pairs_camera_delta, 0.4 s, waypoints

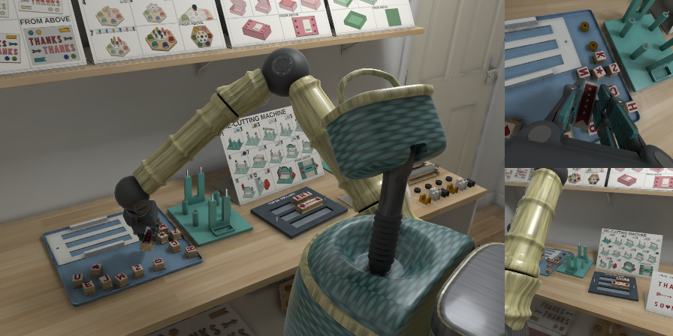R -301 182 1431, 0 52 86, 100 5 -3, 26. Camera 914, 3 -89 -45

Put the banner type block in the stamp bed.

position x=+145 y=-19 z=+47 rotation rx=-0.3 ry=+13.2 rz=+6.4 grip=-26
